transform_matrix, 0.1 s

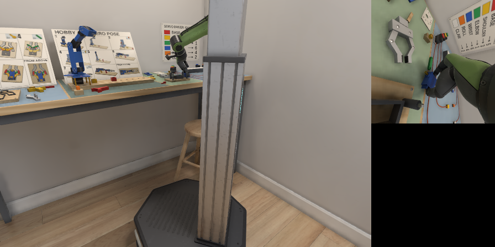R 184 -530 823, -42 -26 -87, 52 -86 0, 22, tips 15 20 124, 15 69 125, 6 44 71, -10 40 63. Base. Camera -180 692 990, 27 -89 -37, -96 -29 0
matrix: 0.744 0.517 -0.423 0.184 0.447 -0.856 -0.260 -0.530 -0.496 0.005 -0.868 0.823; gripper: 0.022; thumb: 0.015 0.020 0.124; index: 0.015 0.069 0.125; middle: 0.006 0.044 0.071; ring: -0.010 0.040 0.063
base: 0.000 0.000 0.000

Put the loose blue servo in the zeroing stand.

matrix: 0.740 0.525 -0.421 0.184 0.440 -0.851 -0.287 -0.530 -0.509 0.027 -0.860 0.837; gripper: 0.007; thumb: 0.017 0.043 0.119; index: 0.019 0.046 0.118; middle: 0.006 0.044 0.069; ring: -0.010 0.040 0.060
